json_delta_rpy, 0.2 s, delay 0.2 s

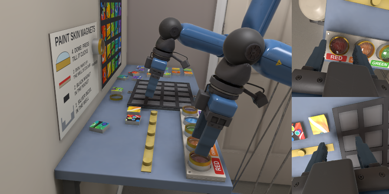R 530 -93 66, 24 -3 -97, -10 -99 0, 63. L 425 255 71, 25 -2 -97, -10 -99 0, 59. Base. Camera 568 732 362, -3 -93 -36, -100 1 4

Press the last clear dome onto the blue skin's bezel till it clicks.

{"right": {"position": {"x": 40.6, "y": -22.0, "z": -0.8}}}
